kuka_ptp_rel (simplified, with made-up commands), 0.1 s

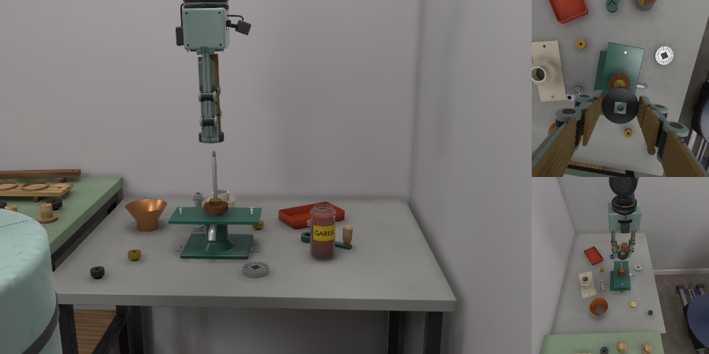R joints 59 42 100 0 38 -106, 443 -679 276, 0 -1 -100, -74 67 0, 52. Torso joints 150. Base. Camera -550 45 512, 72 -64 -27, -66 -75 -1

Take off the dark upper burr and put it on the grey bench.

PTP_REL {A1 -0.45, A2 -0.46, A3 2.04, A4 -0.01, A5 -1.58, A6 0.46}
GRIP(42.7)
